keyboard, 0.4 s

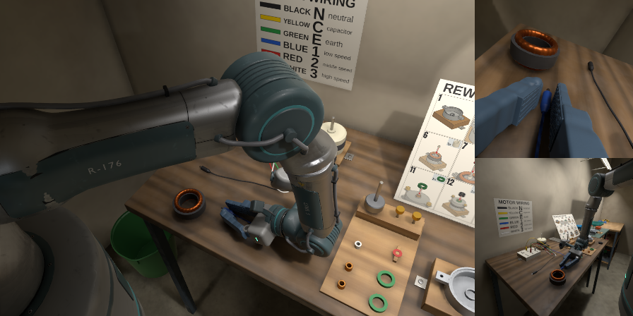R -75 716 516, -77 34 54, 55 -7 83, 15. Camera 1557, -6 72 69, 100 8 0

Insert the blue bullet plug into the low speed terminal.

> a1 f2 w1
